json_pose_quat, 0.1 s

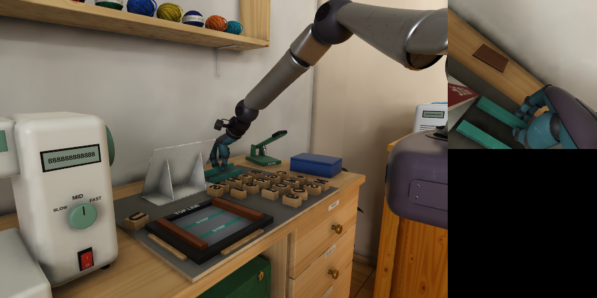R 740 -147 798, 0 0 -100, 100 0 0, 8, tips 15 34 124, 24 57 126, 6 57 125, -10 40 61, -21 40 55. Base. Camera 63 521 1062, 69 -70 -20, -72 -70 -1
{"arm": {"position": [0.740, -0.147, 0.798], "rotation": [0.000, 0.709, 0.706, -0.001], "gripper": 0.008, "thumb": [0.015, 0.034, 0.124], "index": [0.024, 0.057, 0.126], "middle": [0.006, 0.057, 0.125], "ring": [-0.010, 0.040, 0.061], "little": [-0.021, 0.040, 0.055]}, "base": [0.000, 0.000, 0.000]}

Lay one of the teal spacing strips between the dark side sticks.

{"arm": {"position": [0.716, -0.151, 0.829], "rotation": [-0.001, 0.710, 0.704, 0.004], "gripper": 0.000, "thumb": [0.016, 0.045, 0.121], "index": [0.023, 0.051, 0.123], "middle": [0.006, 0.053, 0.123], "ring": [-0.010, 0.040, 0.059], "little": [-0.021, 0.040, 0.054]}}
